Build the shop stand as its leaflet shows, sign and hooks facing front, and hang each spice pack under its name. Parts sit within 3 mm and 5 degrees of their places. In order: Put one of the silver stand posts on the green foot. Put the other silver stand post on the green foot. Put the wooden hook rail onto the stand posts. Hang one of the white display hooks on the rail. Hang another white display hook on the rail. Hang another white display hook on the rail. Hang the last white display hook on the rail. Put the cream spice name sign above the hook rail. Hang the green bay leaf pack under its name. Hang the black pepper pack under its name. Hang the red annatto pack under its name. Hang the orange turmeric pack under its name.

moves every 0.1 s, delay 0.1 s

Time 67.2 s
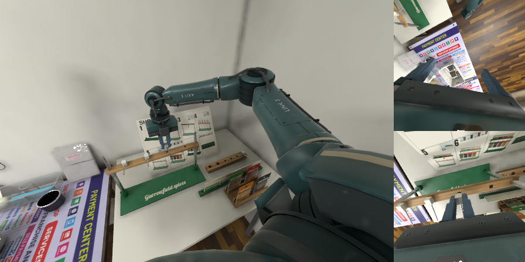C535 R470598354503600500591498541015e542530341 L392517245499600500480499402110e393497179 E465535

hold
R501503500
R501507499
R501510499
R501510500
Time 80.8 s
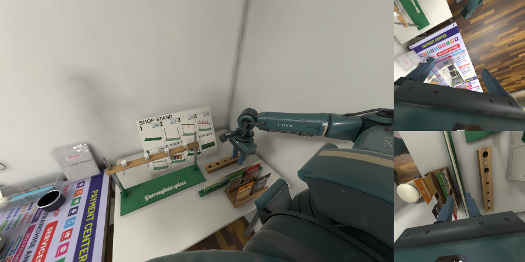C535 R549617350502600499460502592030e608546310 L392517245499600500480499402110e393497179 E465535

R500500500
hold
hold
hold
R500510500
R500521500
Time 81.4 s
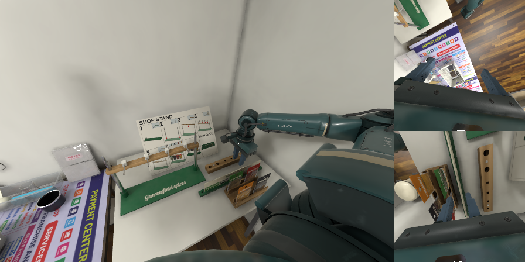C535 R550618351502600499458502591030e609546310 L392517245499600500480499402110e393497179 E465535

R501531499
R500535500
R501534500
R500530500
R500524500
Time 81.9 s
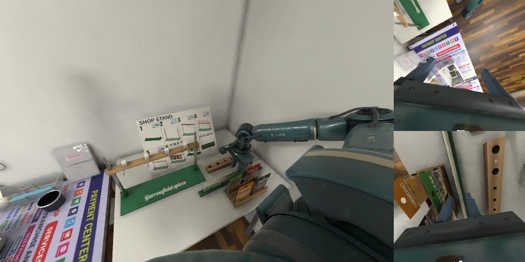C535 R550634351502600499458502591030e605546314 L392517245499600500480499402110e393497179 E465535

R500518500
R500509500
hold
hold
R500500500500500500470
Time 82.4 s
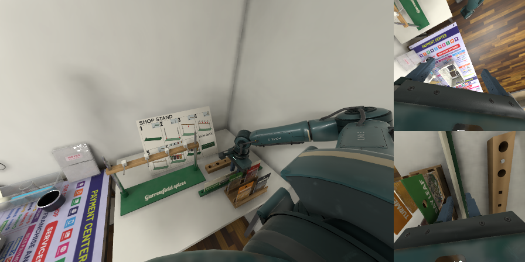C535 R550641351502600499458502591030e603547317 L392517245499600500480499402110e393497179 E465535

hold
hold
hold
hold
hold
